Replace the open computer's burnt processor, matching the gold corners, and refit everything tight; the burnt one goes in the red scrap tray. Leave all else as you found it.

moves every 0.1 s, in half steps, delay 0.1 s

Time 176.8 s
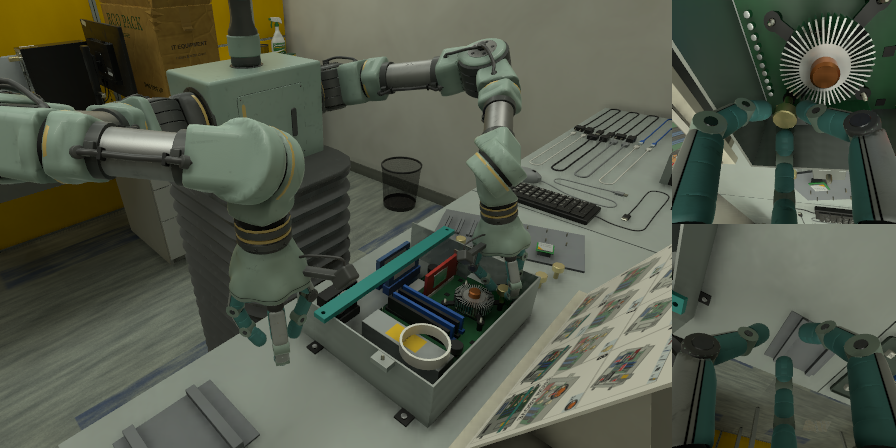C531 R484599350500600500429501429032t500476646i521512647m479512647e414534360 L579628410521598497417520552026t500521647i519489647m482490646e576544478

Li500500499
hold
hold
Lt500497500i498502500m503502500
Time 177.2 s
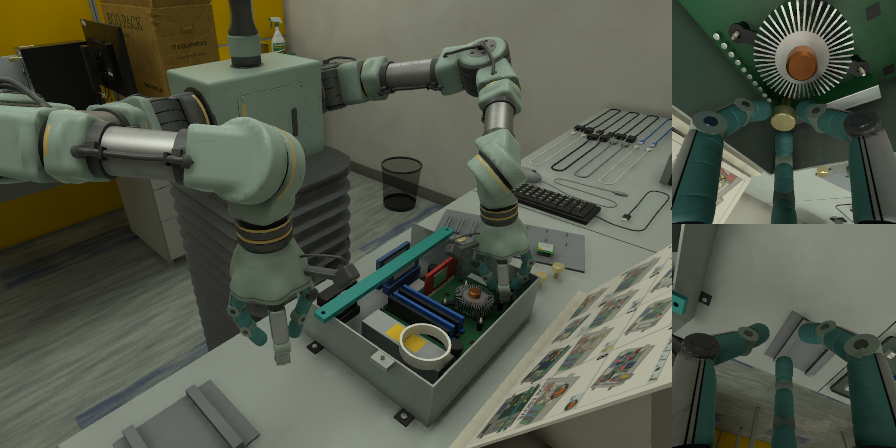C531 R484599350500600500429500429032t500476646i521512647m479512647e414534360 L579629411521598496432517572027t500521647i519489646m481489647e576544477

Lt500495500i496502500m505503500
Lt500495500
Lt500499500i496502500m505503500
Lt500497498i497502498m504502498
Lt500491495i489507494m511507493
Lt500484492i482511489m518510488
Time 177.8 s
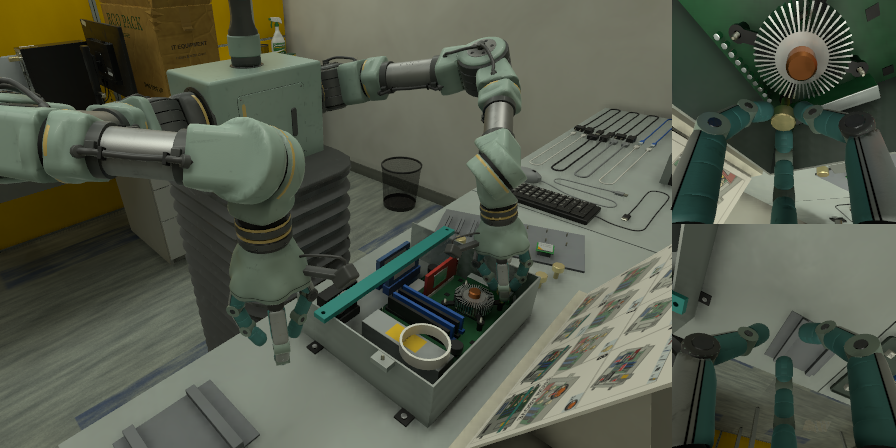C531 R484599350500600500429500429032t500476646i521512647m479512647e414534360 L579629411521598496432517571021t500519647i517490647m485491648e576544477

L499496502t500483492i480512488m520512487
L499496502500496500500
L499496502493464501500m519511488
L499496502483422503500
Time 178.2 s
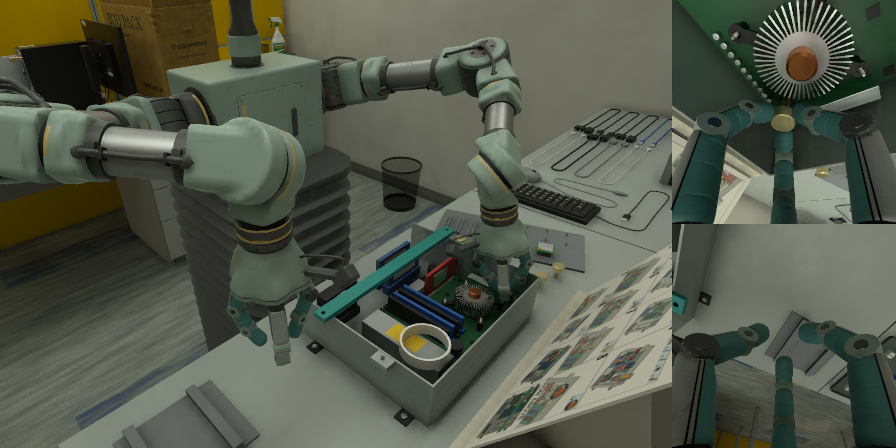C531 R484599350500600500429500429032t500476646i521512647m479512647e414534360 L579629411521598497432517571018t500517646i515491646m486492646e576544477

L499496502474386503500e507524503
L499496502471372504500
L499496502470366503500
L502496501470366503500
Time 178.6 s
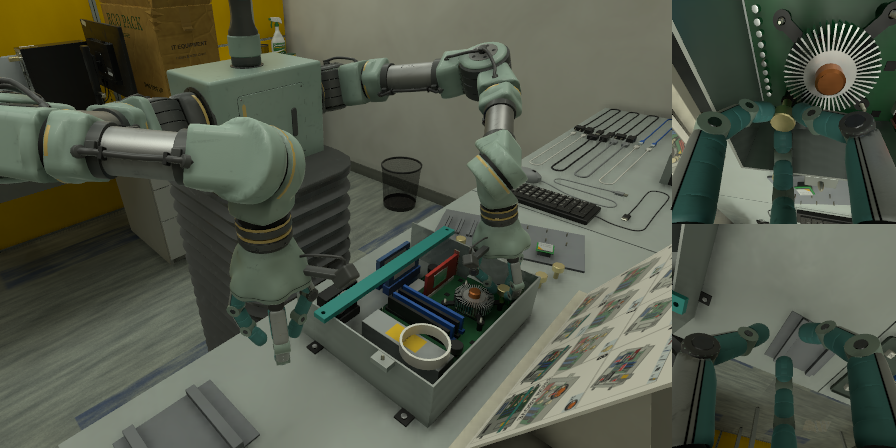C531 R484599350500600500429500429032t500476646i521512647m479512647e414534360 L579629411521598497405521522018t500517646i516491646m487491646e577547478

L502494501470366503500m517513489
L503496499470366503500i478510487
L503494499470364503500
L504494500470364503500i477510486m515513491
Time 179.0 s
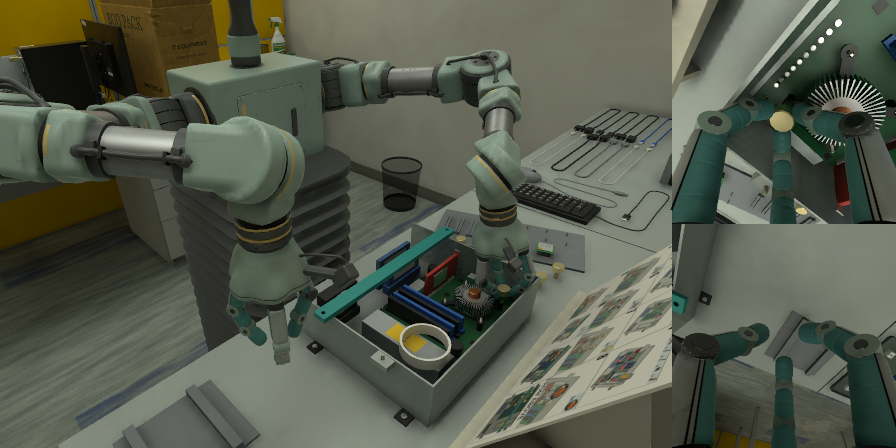C531 R484599350500600500429500429032t500476646i521512647m479512647e414534360 L579630411521598497419516444018t500517646i517492647m488491645e578550479

L504494502468364502500
L504494502468366502500
L504496502470366503500
L504496502470366503500e506538507
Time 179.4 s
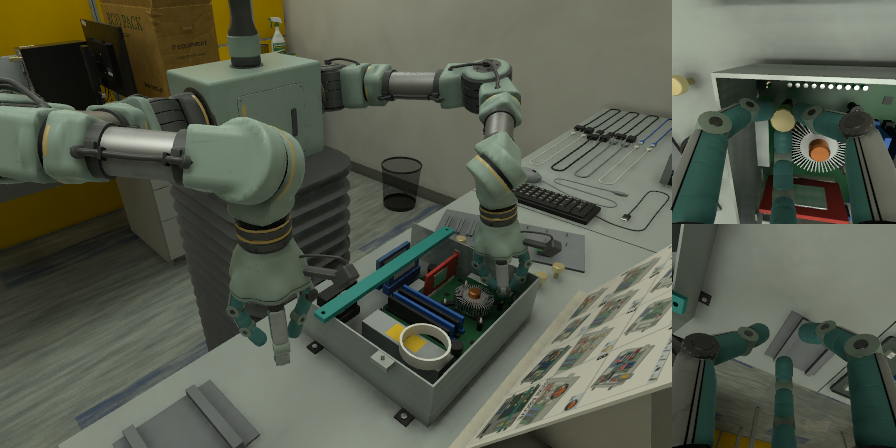C531 R484599350500600500429500429032t500476646i521512647m479512647e414534360 L579629411521598497485500401018t500518647i517492647m488492645e579554480

L504496502471364502500m514512492
L505496503471364502500
L505496503471366502500
L505496504471366502500t501482490i479509487
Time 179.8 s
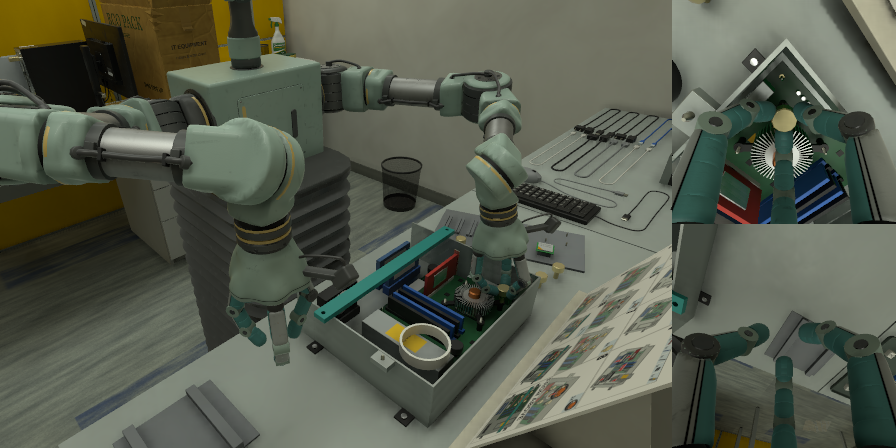C531 R484599350500600500429500429032t500476646i521512647m479512647e414535360 L578629410520598497560485422018t500518647i516492646m487493645e580560481

L505496504471366502500
L505496504470364503500i481510489m515510492
L503496504470364503500
L503496504471364502500i483511490m518510491
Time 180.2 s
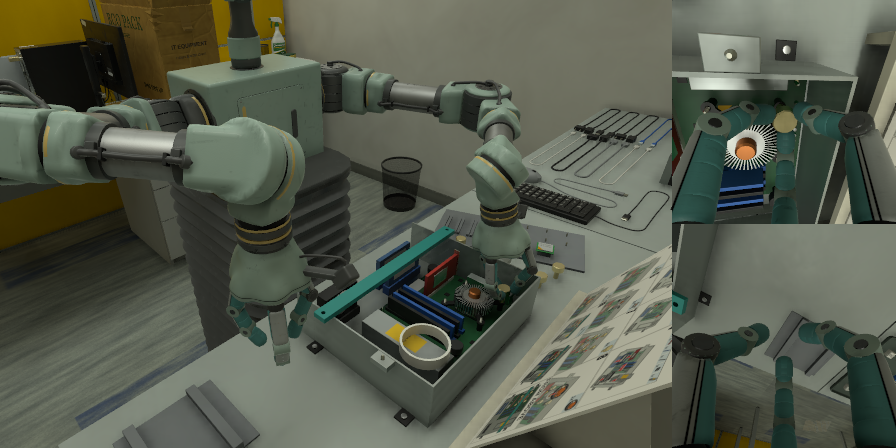C531 R484599350500600500429500429032t500476646i521512647m479512647e414535360 L579629410520598497598480492018t500518647i513491645m485494646e580565482

L503496504471366502500
L503498504471366502500e496526498
L503498504470366503500i484512490m519511489e497512496
L503498504471368504500
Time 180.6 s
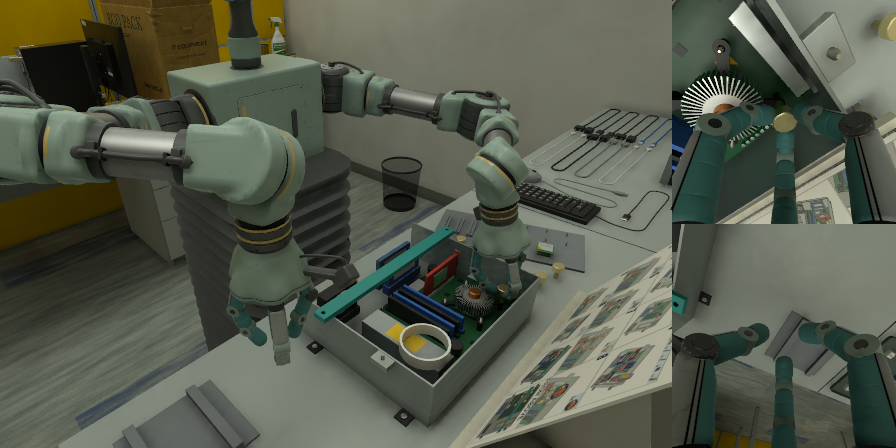C531 R484599350500600500429500429032t500476646i521512647m479512647e414535360 L579629410521598497573487567018t500518647i513490645m485493647e580571482

L503498504479402501500
L503498504488444501500
hold
Lt500484492i484513490m519512487
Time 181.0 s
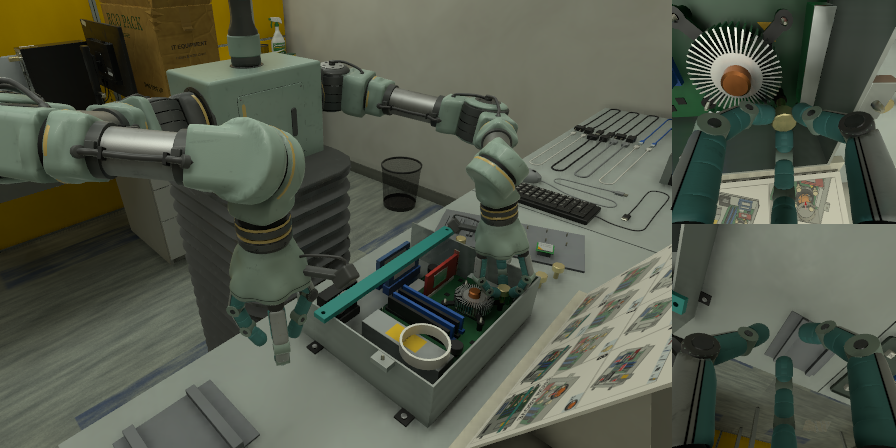C531 R484599350500600500429500429032t500476646i521512647m479512647e414534360 L579629410521598497520499598018t500517646i514490645m485492647e580573482

hold
L500498504t500486493i486511492m516511489
Lt500494497i494505497m507505496
Lt500501500i500499500m499500500
Lt500502500i501499500m498499500
Lt500503500i502499500m498499500
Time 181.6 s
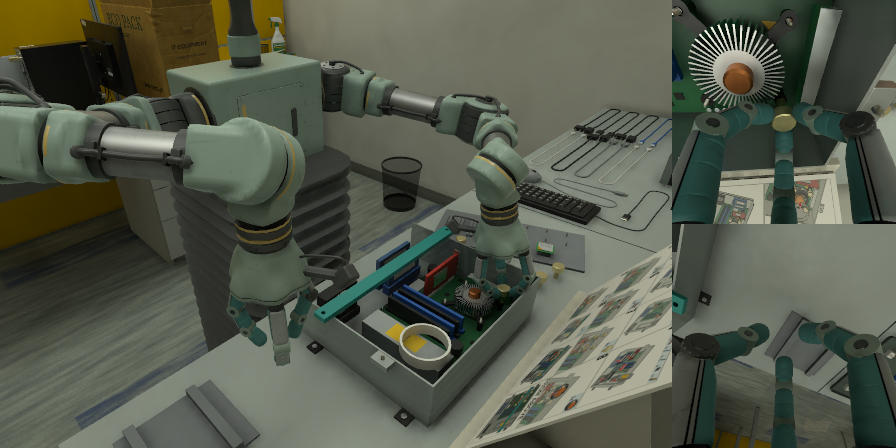C531 R484599350500600500429500429032t500476646i521512647m479512647e414534360 L579629410521598497518500598020t500518646i515489645m484491648e580573482

hold
Lt500501500m498499499
hold
L502496501500504500500
L502492501508536497500m497500500
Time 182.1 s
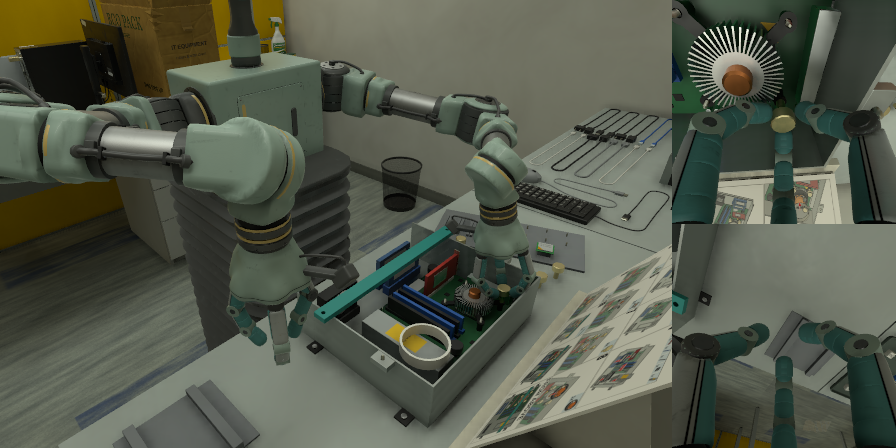C531 R484599350500600500429500429032t500476646i521512647m479512647e414534360 L579629411521598496518500598024t500520646i517489645m484490647e580573482

L502488501517580497500
L502484501526616497500m497498500
L500486500529632496500
L499490502530636497500
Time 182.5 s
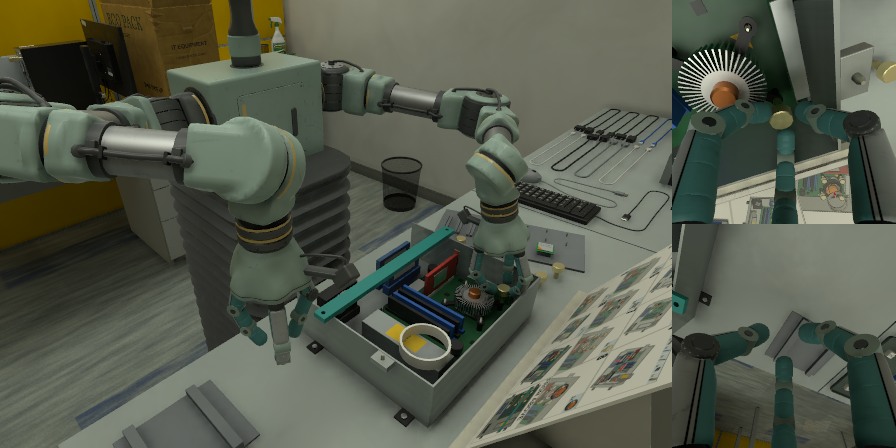C531 R484599350500600500429500429032t500476646i521512647m479512647e414534360 L579628411521598496560490579025t500520646i517488645m482491647e580569482

L499494502529634496500m500499500
L498496504529634494500m501500500
L498498504529634494500
L498498504529636494500i500501500m500499500
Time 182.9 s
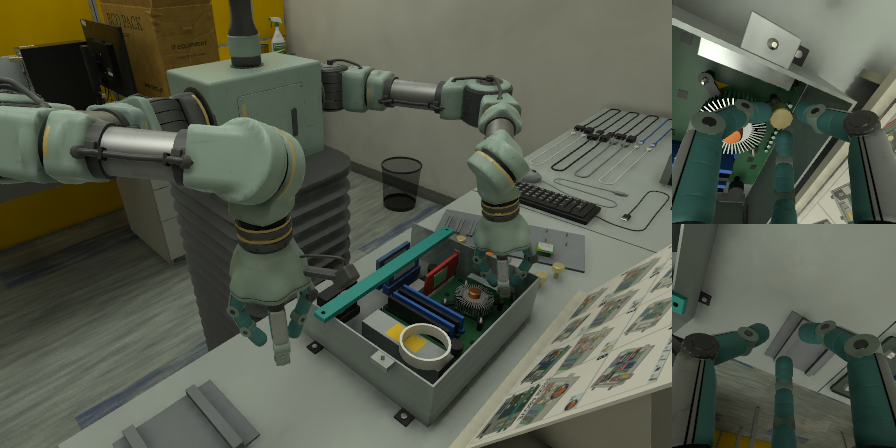C531 R484599350500600500429500429032t500476646i521512647m479512647e414534360 L579627410521598496597479509026t500520646i517489645m481489647e580562482

L499496502530636497500t500501500i500501501
L499496502530634497500i501501501m500500499
L499496502529634496500i501500501
L499498502529634496500
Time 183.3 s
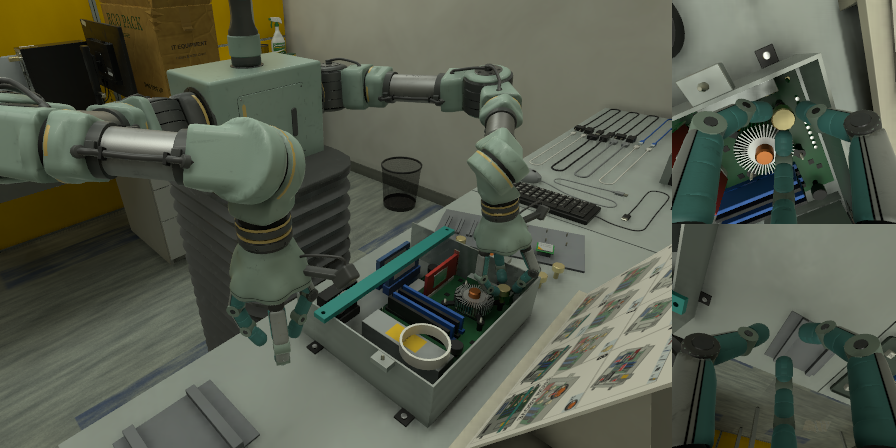C531 R484599350500600500429500429032t500476646i521512647m479512647e414534360 L579627410521598497572482433026t500521646i518489646m481489647e579556481

L498498504529636496500
L500498504529636496500
L500498504529634496500
L501498503529634496500i501500500
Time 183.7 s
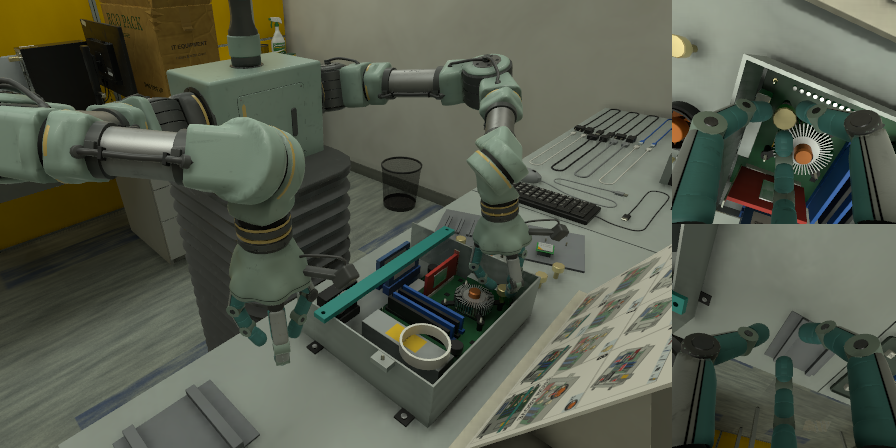C531 R484599350500600500429500429032t500476646i521512647m479512647e414534360 L579627410521598497500497400026t500521646i518489646m482489646e578551480

L499496502529634496500
L501496503529636496500
L498496504529636496500
L498498504529636496500
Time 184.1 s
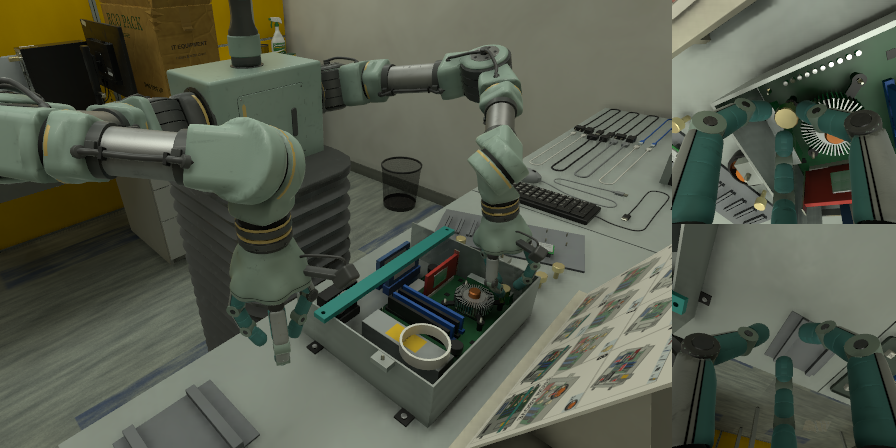C531 R484599350500600500429500429032t500476646i521512647m479512647e414534360 L579627410521598497429513431026t500521646i518489646m481489646e577547479

L499498502529634496500
L501500503529634494500
L502502501529634494500i502500501
L501508503529636496500i503500501
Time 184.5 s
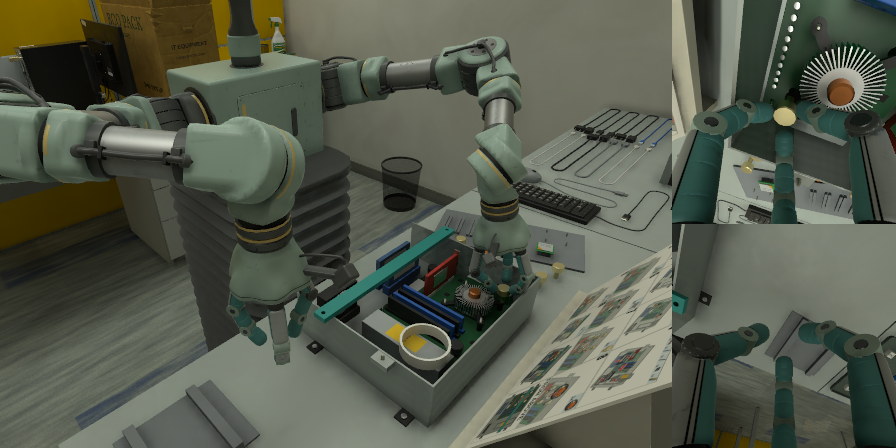C531 R484599350500600500429500429032t500476646i521512647m479512647e414534360 L579627410521598497403522506025t500521646i517490646m482491646e576544478

L500510504529632496500i501500501m499498501
L500508504521598497500
L500502504512556499500
hold
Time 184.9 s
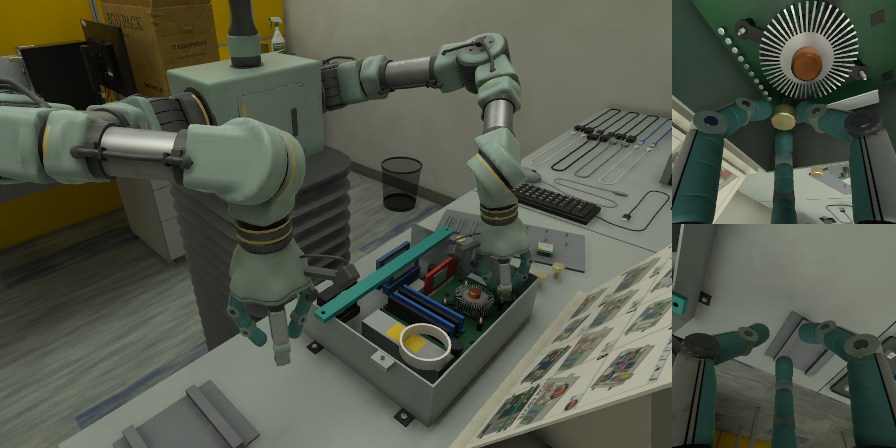C531 R484599350500600500429500429032t500476646i521512647m479512647e414534360 L579629411521598497431518570027t500521646i519490647m482489647e575542477

L499498502
hold
hold
hold
L500498504
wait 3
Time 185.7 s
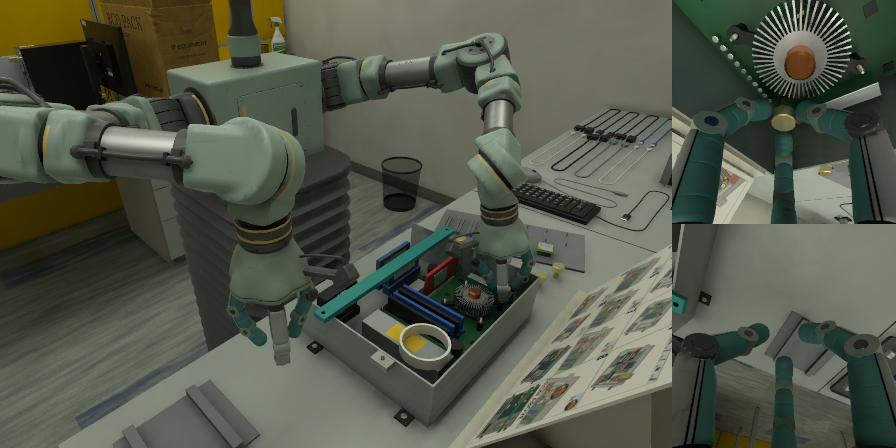C531 R484599350500600500429500429032t500476646i521512647m479512647e414534360 L579629411521598497434517574027t500521646i519490647m481489647e575542477

Lt500498501i497501500m502502500
Lt500496501i495503500m504503500
Lt500495500i495503500
Li499500500m505503500
Li496502498m502501499
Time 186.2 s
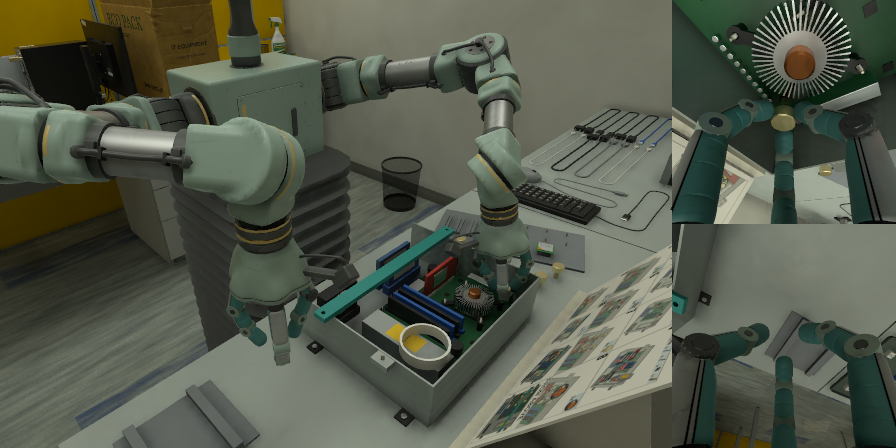C531 R484599350500600500429500429032t500476646i521512647m479512647e414534360 L579629411521598497434517574022t500519647i517490648m484491647e575542477

Lt500491496i488507494m510506495
L501498503t500486494i482511490m515509491
hold
L501498503500496500500i483510491m514508492
L501498503491464500500
L501496503481420502500
L501496503474386503500
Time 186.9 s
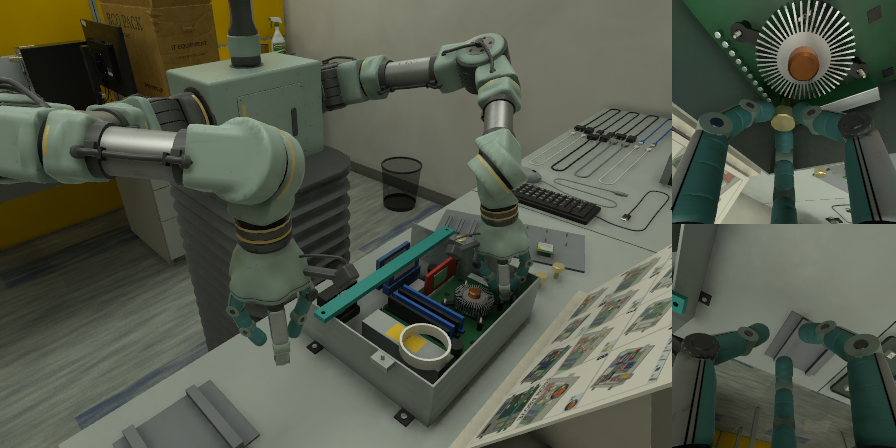C531 R484599350500600500429500429032t500476646i521512647m479512647e414534360 L579629411521598497426518565019t500517647i516491647m486492646e575542477

L501496503471370504500
L501496503471366504500t500486493i481510489m515509491
L501498503471366504500t500484492i479511487m516510490
L502496501470366503500t500483491i476512485m518511489
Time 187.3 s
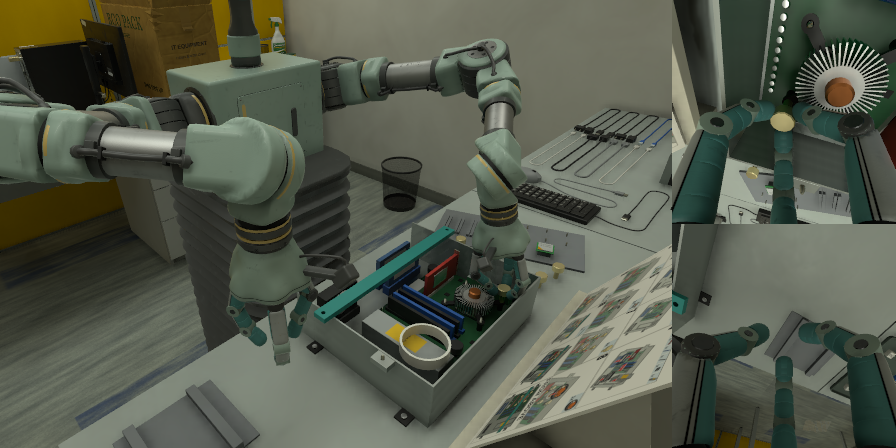C531 R484599350500600500429500429032t500476646i521512647m479512647e414534360 L579629411521598497402521504019t500517647i517491648m487492646e576545478

L504496502470364503500m517511490
L504496502470364503500
L504496502470364503500m516511491e508530506
L504496502470364503500
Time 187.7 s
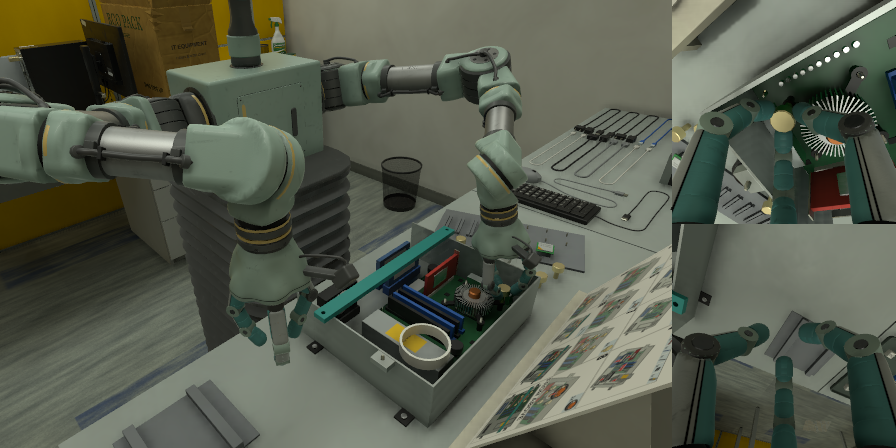C531 R484599350500600500429500429032t500476646i521512647m479512647e414534360 L579629411520598498437511423018t500517647i517492648m488492645e577548478

L504496502469364501500
L505496503469364501500
L505496503471364502500m515509492
L505496503470364503500
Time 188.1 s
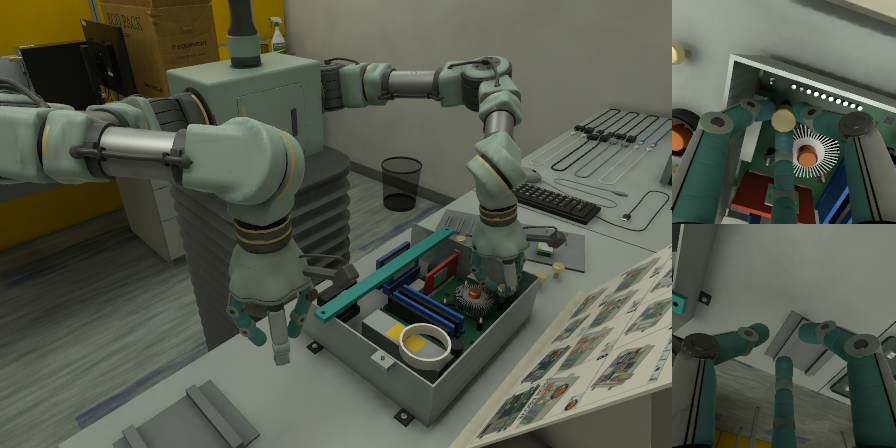C531 R484599350500600500429500429032t500476646i521512647m479512647e414534360 L578629411520598497513495401018t500518647i516492648m487493644e578553480

L505496503470364503500
L505496504471364502500
L505496504471364502500
L505496504471364502500
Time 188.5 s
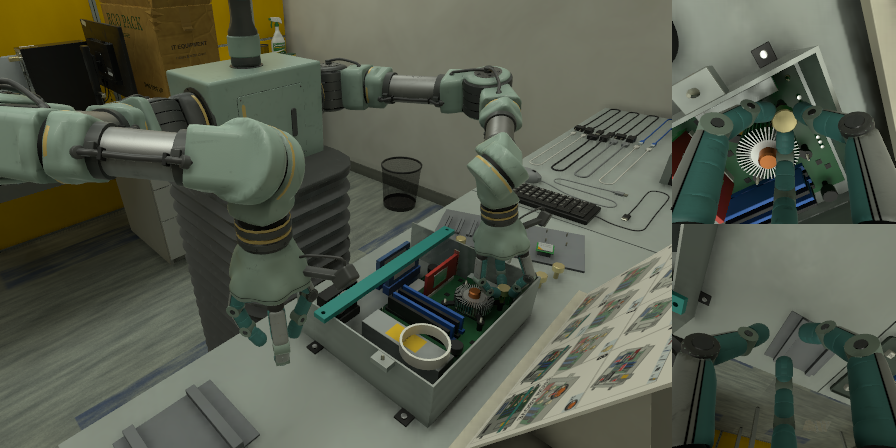C531 R484599350500600500429500429032t500476646i521512647m479512647e414534360 L579629410520598497580482443018t500518647i515492647m486494644e579557481

L505496504471364502500t501482490i479513486m517507492
L505496504471366502500
L503498504471366502500i481514488m519507491
L503498504471364502500
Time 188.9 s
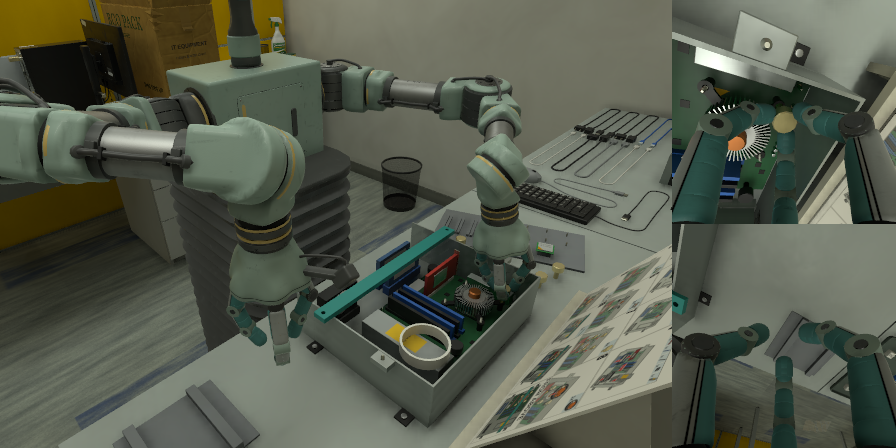C531 R484599350500600500429500429032t500476646i521512647m479512647e414534360 L579629410520598497596481521018t500517647i514491646m484493646e580562481

L502498505470364503500
L502498505470364503500m520508489
L502498505472368502500
L503498504479400501500
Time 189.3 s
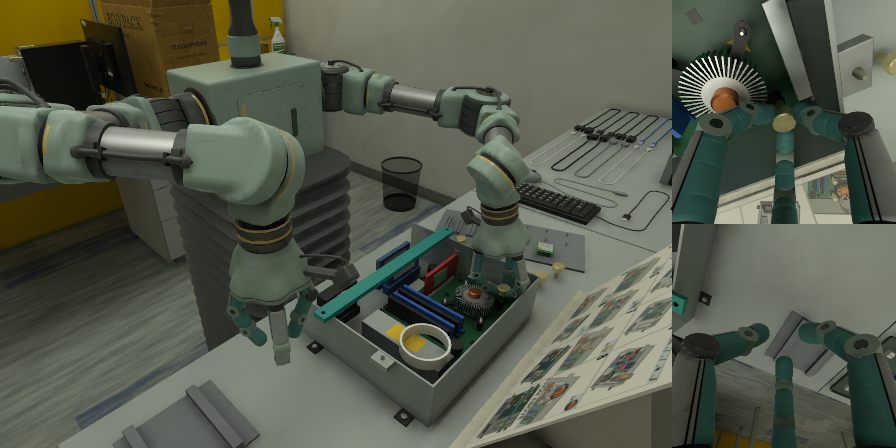C531 R484599350500600500429500429032t500476646i521512647m479512647e414534360 L579629410520598497559491580018t500517646i514491646m484492647e580568482

Lt500484492i481515488
L503498504496478500500
L503498504498494499500
hold
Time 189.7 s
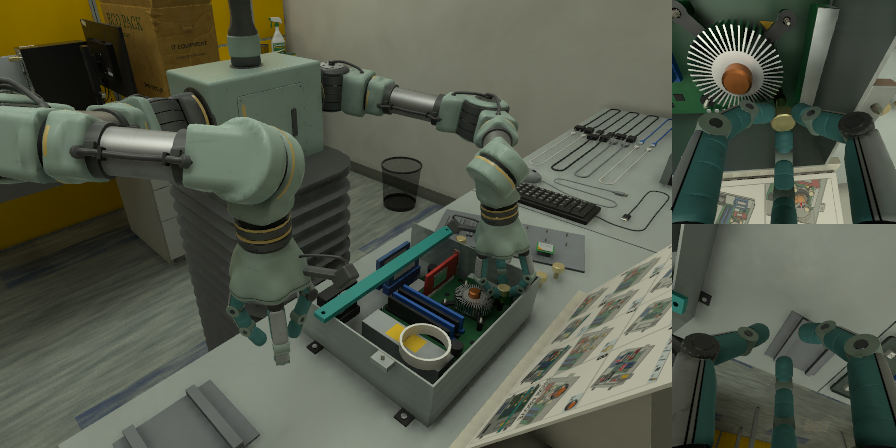C531 R484599350500600500429500429032t500476646i521512647m479512647e414534360 L579629410521598497518499598018t500516646i515491646m485491647e580572482

hold
Lt500486494i483513490m517509490
Lt500494498i493506497m508504497
Lt500501500i500500501m499500500
Lt500502500i501499500m498499500
Lt500503499i502499499m497498499
Li501499499
Lt500501500
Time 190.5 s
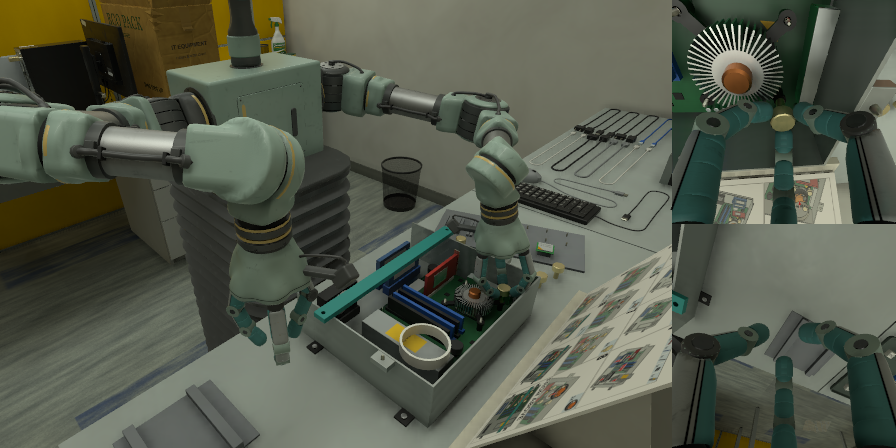C531 R484599350500600500429500429032t500476646i521512647m479512647e414534360 L579629411521598497518500598022t500518646i517489647m484491648e580572482

Li501500500
L502498501502504501500m497499500
L502494501509538500500m496499500
L502488501519580498500
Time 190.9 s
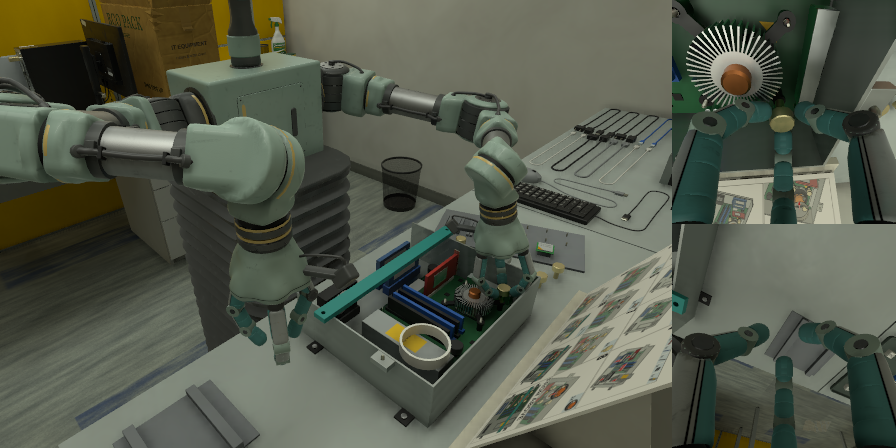C531 R484599350500600500429500429032t500476646i521512647m479512647e414534360 L579629411521598497518499598024t500520646i518489646m484490647e580572482

L502486501526616497500i499501500
L500486500529632496500m497496500
L498490499530638497500m497496501
L497494501530638497500
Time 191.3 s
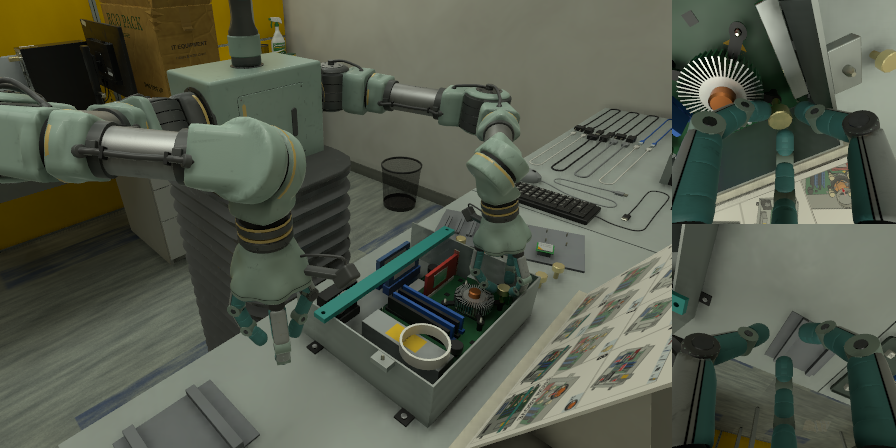C531 R484599350500600500429500429032t500476646i521512647m479512647e414534360 L580627411522598497567488573026t500520646i518489646m481490647e580566482

L498496504529636496500m501500500
L500496504529634496500
L500496504529634496500
L499498502529636496500t500501500i501500500
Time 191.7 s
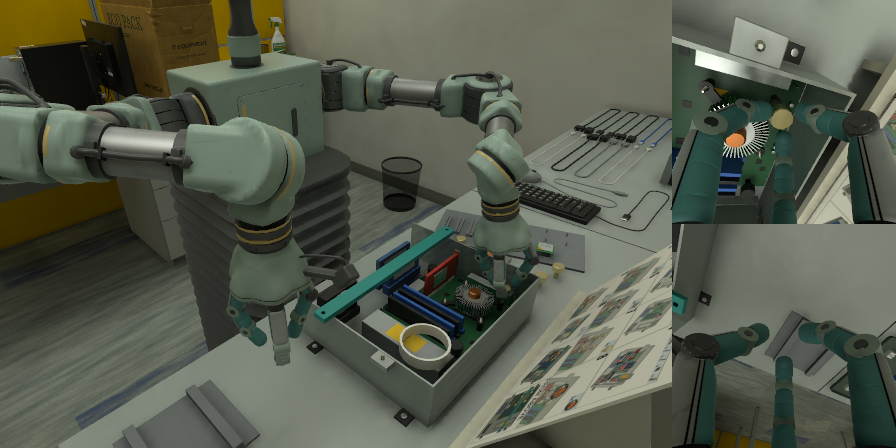C531 R484599350500600500429500429032t500476646i521512647m479512647e414534360 L579627411521598497598479498026t500520646i517489646m481489647e580560482

L499498502529636496500
L499498502529636496500
L498496504529634494500t500501500
L498496504529634494500
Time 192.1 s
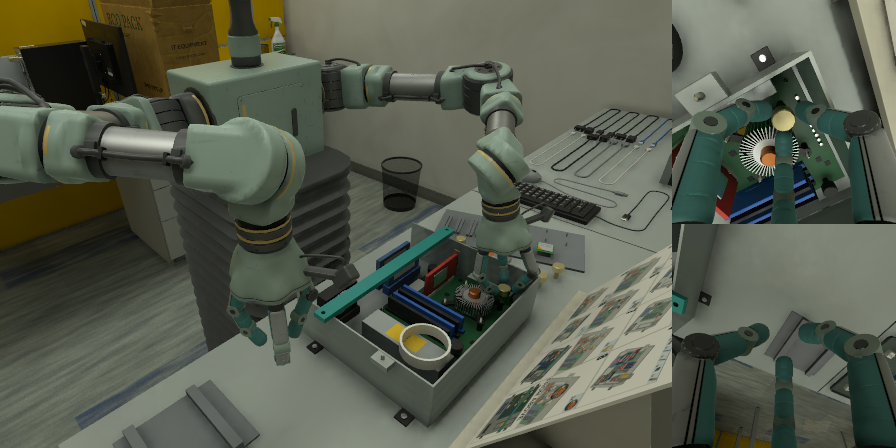C531 R484599350500600500429500429032t500476646i521512647m479512647e414534360 L579627410521598497564484425027t500521646i518489646m481489647e579554481

L500498504529634496500
L503498504529636496500i502500501
L501498503529636496500
L499498502529636496500
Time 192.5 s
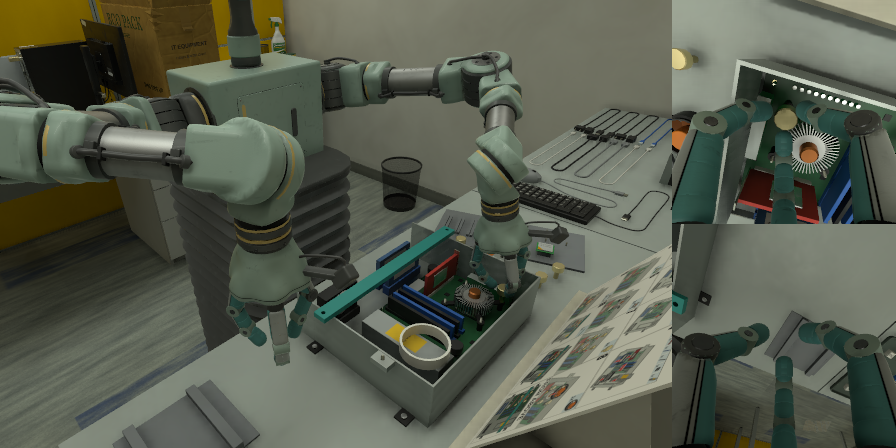C531 R484599350500600500429500429032t500476646i521512647m479512647e414534360 L579627411521598497490499401027t500521646i518489646m481489647e578550480

L498498504529634496500
L498498504529634496500
L498496504529634496500
L498498504529636496500
